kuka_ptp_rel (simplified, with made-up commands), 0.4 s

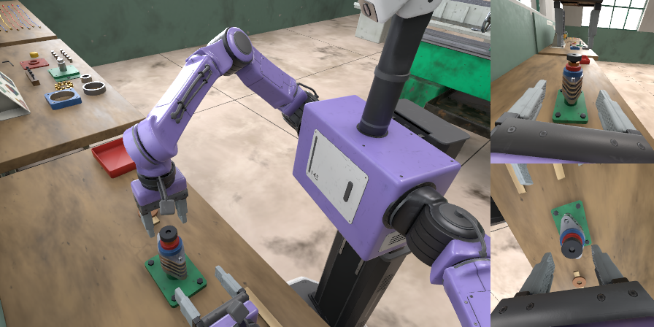R joints 134 9 51 80 -13 -91 155, 525 -36 199, -1 -1 -100, 98 18 -1, 62. L joints 96 68 62 115 31 -35 56, 490 96 136, 27 -96 -8, -96 -26 -12, 83. Torso joints 744. Base. Camera 566 435 718, -33 -71 -62, -92 39 4

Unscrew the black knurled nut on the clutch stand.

R: PTP_REL {A1 -0.43, A2 -0.41, A3 0.33, A4 -0.69, A5 -0.11, A6 -0.62, A7 0.61}
L: PTP_REL {A1 -2.03, A2 -0.70, A3 0.37, A4 -1.31, A5 2.50, A6 -2.06, A7 -0.46}
